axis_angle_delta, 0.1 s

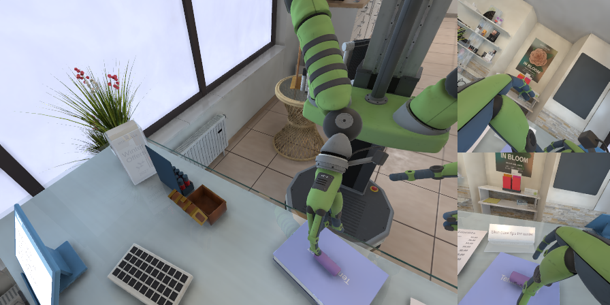R 753 39 1044, 22 33 -92, 96 -25 14, 48, tips 15 -4 144, 15 85 144, 6 33 78. L 671 146 1182, 64 -73 -24, -76 -55 -36, 118, tips 15 27 141, 23 -110 144, 6 -110 144. Camera 1057 37 1554, -56 -47 -68, -57 81 -9

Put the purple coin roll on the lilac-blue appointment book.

right position: -2.0 -1.9 2.4; rotation: 0.47 -0.86 -0.20 10.1; gripper: 4.8; thumb: 0.0 -0.1 0.0; index: 0.0 0.0 0.0; middle: 0.0 0.0 0.3
left position: 0.0 0.0 0.0; rotation: 0.78 -0.53 0.33 0.1
